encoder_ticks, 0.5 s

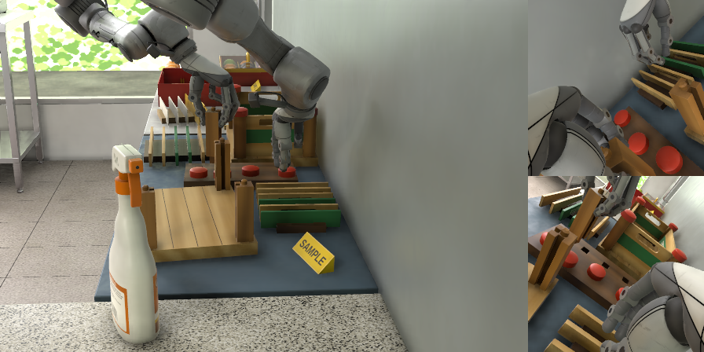R joints 57 44 -81 84 102 -33 -46, 633 -127 901, 1 6 -100, 18 98 6, 7, tips 17 40 133, 25 63 135, 7 63 134, -11 43 71. L joints 31 40 -68 116 10 -64 58, 537 82 943, 3 -1 -100, -90 43 -3, 23, tips 15 -31 134, 26 -70 136, 6 -70 135, -11 -45 62. Torso joints 913. Base. Camera 229 -1400 1336, 26 91 -33, 96 -27 1
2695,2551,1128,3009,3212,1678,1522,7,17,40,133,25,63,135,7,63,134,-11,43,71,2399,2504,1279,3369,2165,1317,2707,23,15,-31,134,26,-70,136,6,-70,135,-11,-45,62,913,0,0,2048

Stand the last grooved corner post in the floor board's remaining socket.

2700,2431,1149,2858,3219,1665,1495,12,16,36,135,26,65,135,6,65,135,-11,44,72,2473,2548,1151,3457,2292,1463,2466,8,19,-70,116,22,-46,127,6,-51,126,-11,-46,61,912,0,0,2048
